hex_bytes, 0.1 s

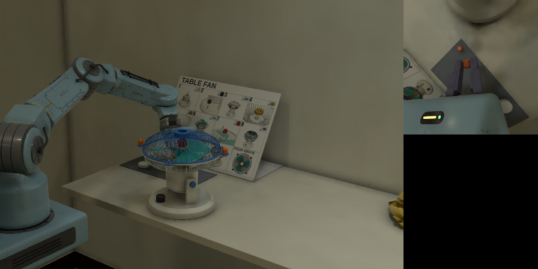R -67 647 1816, 22 80 -56, -93 0 -37, 14. Camera 735, 1 30 95, 100 -2 0

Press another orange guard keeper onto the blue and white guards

82A7E37DF7DB80182FFFF
